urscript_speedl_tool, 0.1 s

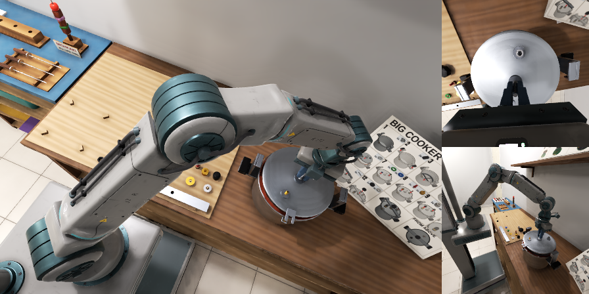R 311 630 249, 0 100 -1, 88 0 -48, 9. Base. Camera 1626, 10 88 46, 99 -11 0

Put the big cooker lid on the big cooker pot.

speedl(in_tool([0.000, 0.000, 0.000, 0.00, 0.00, 0.00]), a=5)
rq_move(255)
set_base([0.000, 0.000, 0.00])
